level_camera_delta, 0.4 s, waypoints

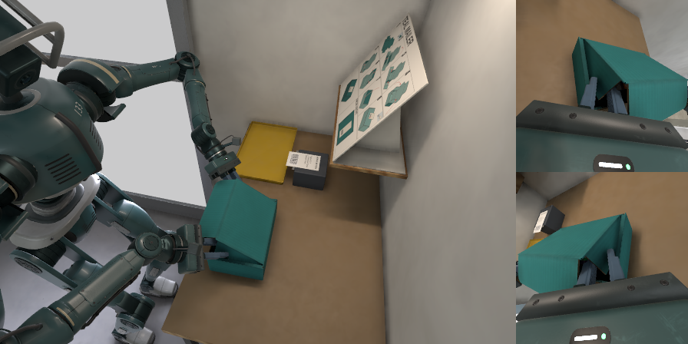R -95 729 423, 75 57 33, 15 34 -93, 21. L -58 733 627, 54 59 -60, -51 -34 -79, 20. Base. Camera 1637, 0 72 70, 100 0 0

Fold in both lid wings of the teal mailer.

R500505496500500501515 L503502502500500501497 B500500500
